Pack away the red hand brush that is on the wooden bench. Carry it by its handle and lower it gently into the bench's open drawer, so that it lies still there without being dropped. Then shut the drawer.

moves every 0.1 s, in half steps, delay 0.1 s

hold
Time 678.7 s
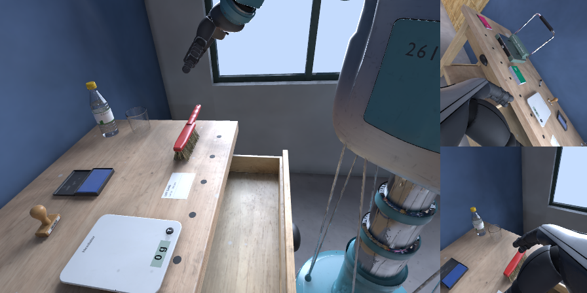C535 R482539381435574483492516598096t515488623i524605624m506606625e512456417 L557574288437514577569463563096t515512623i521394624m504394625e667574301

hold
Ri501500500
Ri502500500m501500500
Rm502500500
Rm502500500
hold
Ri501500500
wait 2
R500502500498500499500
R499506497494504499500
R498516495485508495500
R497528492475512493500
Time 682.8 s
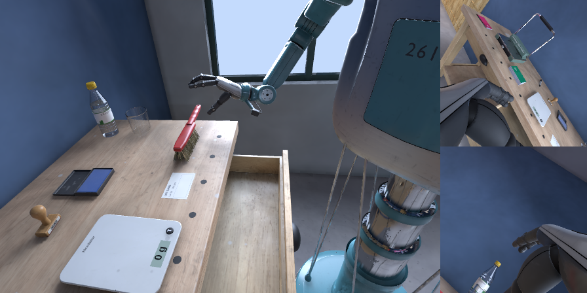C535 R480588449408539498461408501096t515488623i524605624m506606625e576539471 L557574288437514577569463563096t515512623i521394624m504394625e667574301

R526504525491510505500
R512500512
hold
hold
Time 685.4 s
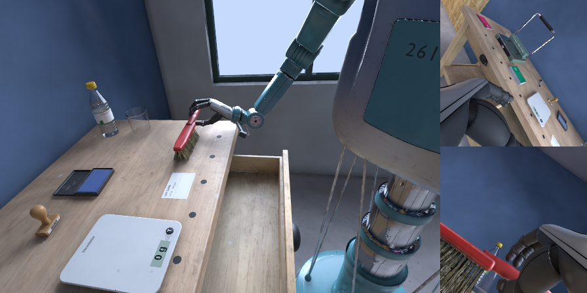C535 R469608451407537500463407507031t516524624i524569625m506570625e565558458 L557574288437514577569463563096t515512623i521394624m504394625e667574301

Ri500496500
Rt500504500i500495500m500496500
Rt500505500i500494500m500495500
Rt500505500i500495500m500495500
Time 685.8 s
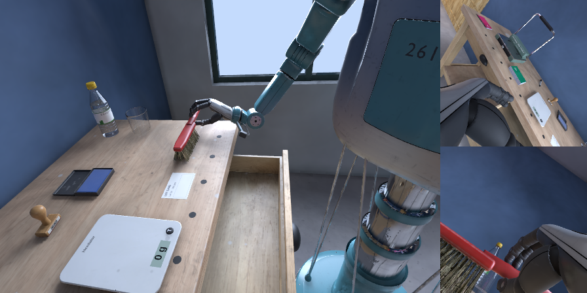C535 R469608451407537500463407507023t515527625i524564626m506566625e565558458 L557574288437514577569463563096t515512623i521394624m504394625e667574301

Rt500503499i500498499m500499499
Rt501513496i499494497m500495497
Rt502523492i498489496m499490496
Rt503527490i498487495m499488495
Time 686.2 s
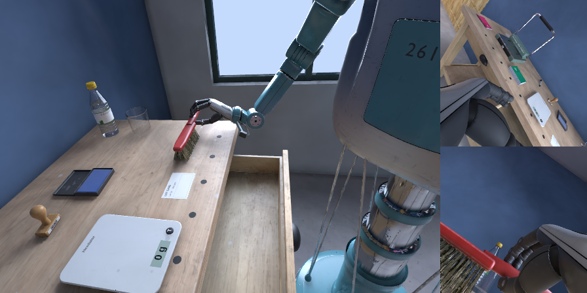C535 R469608451407537500463407507019t515529624i524562625m506565625e565558458 L557574288437514577569463563096t515512623i521394624m504394625e667574301

Rt502525491
Ri498486495m500488495
R500492500e497492507
R500482500
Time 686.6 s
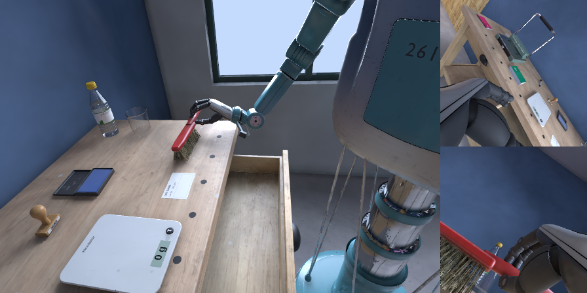C535 R469608451407537500463407507018t515530624i524562625m507564625e565558458 L557574288437514577569463563096t515512623i521394624m504394625e667574301

R500464500
R501448503
R502432501
R500422500
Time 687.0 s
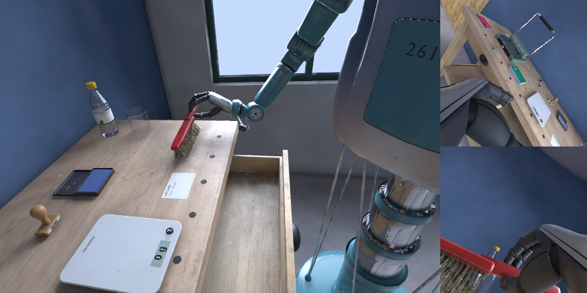C535 R469598451407537501463407507017t512530623i524560625m507565625e568551464 L557574288437514577569463563096t515512623i521394624m504394625e667574301

R500426500t507525491i498489496m498486494e513452535
R500438500
R500454500
R501472498t510524491
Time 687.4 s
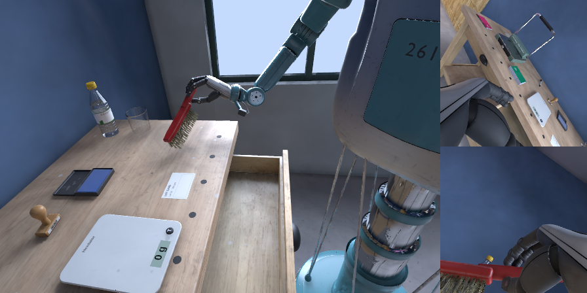C535 R469585451407537501463407507017t511531623i524559624m506566625e571542470 L557574288437514577569463563096t515512623i521394624m504394625e667574301

R501486498
hold
R500500500499500502500
hold
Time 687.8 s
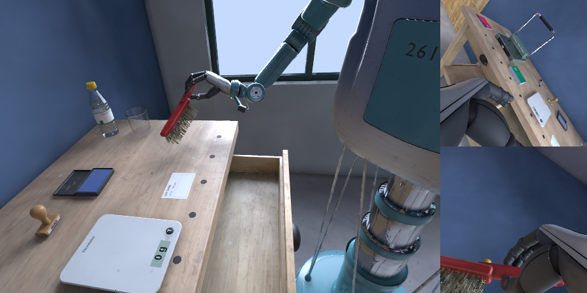C535 R469583451407537501463407506017t512531623i524560625m506566625e571541471 L557574288437514577569463563096t515512623i521394624m504394625e667574301

R500498500t509524491
R500488500e523510489 L500490500e509484485
R500472500e545514475 L500474500e518464471
R502456501e551508466 L502458501e519448465
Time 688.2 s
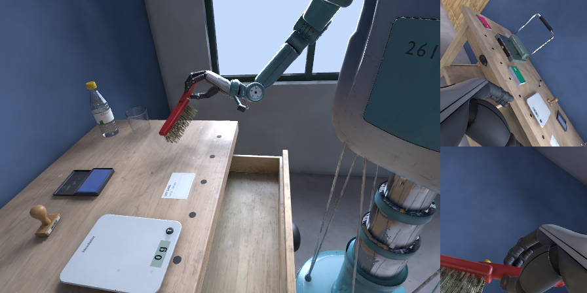C535 R469581451407537501463407506017t513531623i524560625m506565625e576543468 L557571288437514577569463563096t515512623i521394624m504394625e669571298

R503448499e547500465 L503448499e518444466
R502446501e540496466 L500446500e515444467
R500454500e528492469 L500454500e512448475
R501458498e521490470 L500460500e510450478
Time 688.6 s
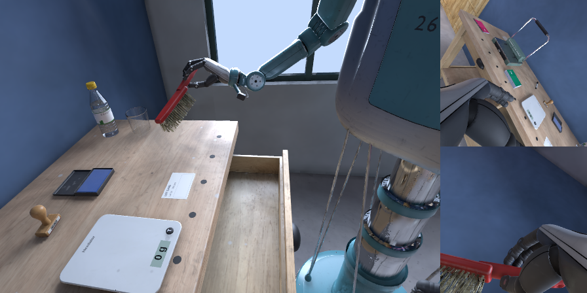C535 R469570451407537501463407506017t514531623i524560625m506565625e584542461 L557561288437514577569463563096t515512623i521394624m504394625e672559291

R501464498e515492467 L500466500e510448478
R500476500t509524491e512496466 L500478500e511454476
R500492500e506506474 L500494500e508474484
Re503508488
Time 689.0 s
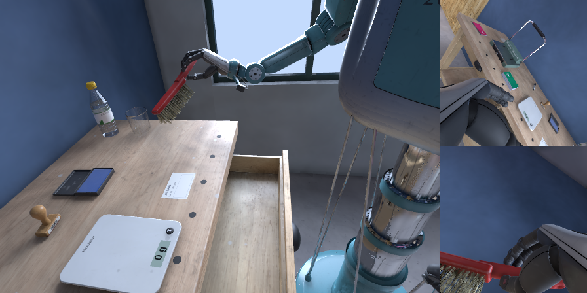C535 R469565451407537501463407506017t515531623i524561625m506565625e587541455 L557556288437514577569463563096t515512623i521394624m504394625e674550287

hold
hold
hold
Re497494507
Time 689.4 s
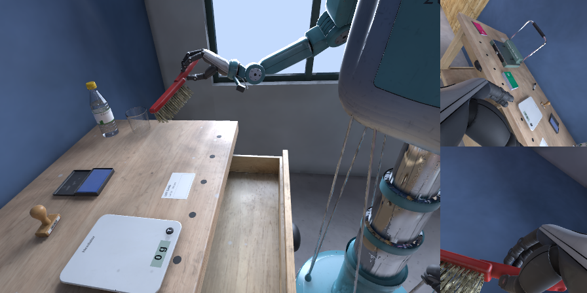C535 R469565451407537501463407506017t516531624i524561625m506564625e587542454 L557556288437514577569463563096t515512623i521394624m504394625e674550287

Re491484520
Re484474530
Re479470535
R503500495498500499500
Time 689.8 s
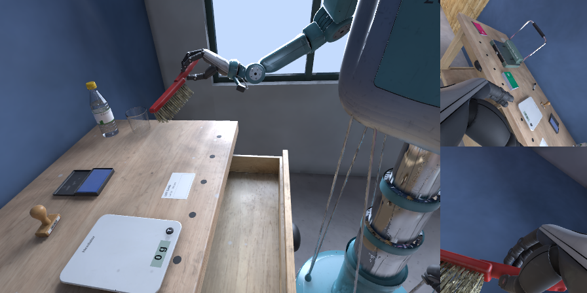C535 R469565451407537501463407506017t516531624i524561625m506564625e584537460 L557556288437514577569463563096t515512623i521394624m504394625e674550287

R507500486497500496500
R514500469497498492500
R521500450495498487500
R529502429494498480500t505524491
